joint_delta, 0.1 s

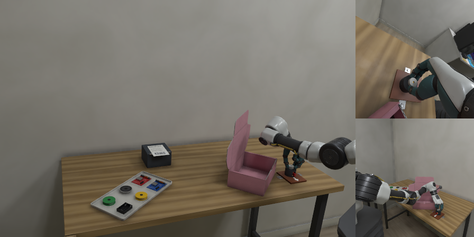R joints 55 9 35 -27 -106 117, 541 -422 855, 0 0 -100, -62 -78 0, 17, tips 15 30 124, 24 62 125, 6 62 125, -10 43 56, -22 42 51. Torso joints 342. Base. Camera -50 903 1510, 68 -66 -32, -69 -72 4

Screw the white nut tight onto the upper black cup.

R503501495499501497485t502507498i499497499m500498499r500500500l500500500 B500500500
